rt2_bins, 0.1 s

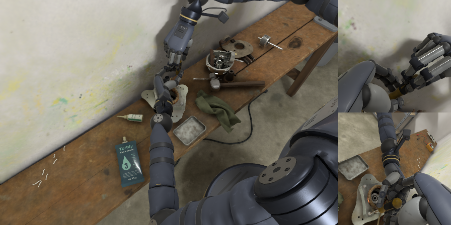R 557 10 193, 7 0 -100, -25 97 -2, 33, tips 15 23 124, 24 71 126, 7 71 125, -10 40 66, -22 39 59. L 561 20 149, 11 -99 -7, -99 -11 -7, 14, tips 15 -32 124, 23 -61 125, 6 -61 125, -10 -42 56, -22 -41 51. Base. Camera 137 405 783, 41 -33 -85, -66 -75 -3

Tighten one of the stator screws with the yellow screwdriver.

0 128 129 128 127 127 140 169 128 128 128 128 128 128 128 128 128 128 128 128 128 128 128 128 128 128 128 128 128 254 128 128 128 128 128 128 128 128 128 128 128 128 128 128 128 128 128 128
